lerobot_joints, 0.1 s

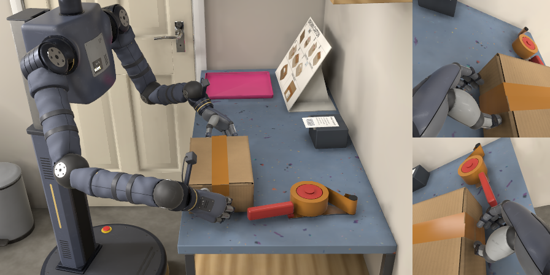R joints 30 36 -5 64 83 -77 13, 592 -314 71, -18 83 -53, 95 2 -30, 29, tips 11 30 122, 21 70 124, 5 77 125, -13 85 122, -28 87 109. L joints 15 14 -33 109 18 -59 88, 533 -13 70, 16 -83 -53, -89 -35 29, 67, tips 24 -3 125, 21 -84 126, 4 -84 125, -13 -85 121, -28 -87 109. Torso joints 735. Base. Camera 903 -1397 889, -25 84 -49, 96 27 -4
{"right_j1.pos": 30.5, "right_j2.pos": 36.0, "right_j3.pos": -5.2, "right_j4.pos": 64.4, "right_j5.pos": 83.4, "right_j6.pos": -77.1, "right_j7.pos": 12.7, "right_grip.pos": 30, "right_thumb_x.pos": 11.2, "right_thumb_y.pos": 29.5, "right_thumb_z.pos": 122.2, "right_index_x.pos": 20.7, "right_index_y.pos": 70.1, "right_index_z.pos": 124.5, "right_middle_x.pos": 4.5, "right_middle_y.pos": 76.7, "right_middle_z.pos": 124.6, "right_ring_x.pos": -12.5, "right_ring_y.pos": 84.6, "right_ring_z.pos": 121.7, "right_little_x.pos": -27.7, "right_little_y.pos": 86.9, "right_little_z.pos": 109.1, "left_j1.pos": 14.9, "left_j2.pos": 14.1, "left_j3.pos": -32.6, "left_j4.pos": 108.8, "left_j5.pos": 17.7, "left_j6.pos": -59.4, "left_j7.pos": 88.1, "left_grip.pos": 69, "left_thumb_x.pos": 24.1, "left_thumb_y.pos": -2.7, "left_thumb_z.pos": 124.7, "left_index_x.pos": 21.0, "left_index_y.pos": -84.3, "left_index_z.pos": 125.5, "left_middle_x.pos": 3.9, "left_middle_y.pos": -84.3, "left_middle_z.pos": 125.3, "left_ring_x.pos": -12.6, "left_ring_y.pos": -85.2, "left_ring_z.pos": 121.4, "left_little_x.pos": -27.7, "left_little_y.pos": -86.6, "left_little_z.pos": 109.1, "t1.pos": 734.9, "forward.pos": 0.0, "left.pos": 0.0, "turn_left.pos": 0.0}

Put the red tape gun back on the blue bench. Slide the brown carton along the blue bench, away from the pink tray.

{"right_j1.pos": 30.5, "right_j2.pos": 36.2, "right_j3.pos": -4.7, "right_j4.pos": 63.5, "right_j5.pos": 83.4, "right_j6.pos": -76.8, "right_j7.pos": 12.2, "right_grip.pos": 65, "right_thumb_x.pos": 18.2, "right_thumb_y.pos": 4.5, "right_thumb_z.pos": 124.2, "right_index_x.pos": 20.7, "right_index_y.pos": 84.3, "right_index_z.pos": 125.7, "right_middle_x.pos": 3.5, "right_middle_y.pos": 84.4, "right_middle_z.pos": 125.8, "right_ring_x.pos": -12.4, "right_ring_y.pos": 84.2, "right_ring_z.pos": 121.8, "right_little_x.pos": -27.6, "right_little_y.pos": 87.0, "right_little_z.pos": 109.0, "left_j1.pos": 13.9, "left_j2.pos": 14.9, "left_j3.pos": -31.8, "left_j4.pos": 110.0, "left_j5.pos": 17.5, "left_j6.pos": -59.6, "left_j7.pos": 88.5, "left_grip.pos": 74, "left_thumb_x.pos": 28.1, "left_thumb_y.pos": 1.3, "left_thumb_z.pos": 123.7, "left_index_x.pos": 21.0, "left_index_y.pos": -84.6, "left_index_z.pos": 124.7, "left_middle_x.pos": 3.9, "left_middle_y.pos": -85.0, "left_middle_z.pos": 125.5, "left_ring_x.pos": -12.7, "left_ring_y.pos": -85.2, "left_ring_z.pos": 121.4, "left_little_x.pos": -27.7, "left_little_y.pos": -86.4, "left_little_z.pos": 109.1, "t1.pos": 734.8, "forward.pos": 0.1, "left.pos": 0.0, "turn_left.pos": 0.0}
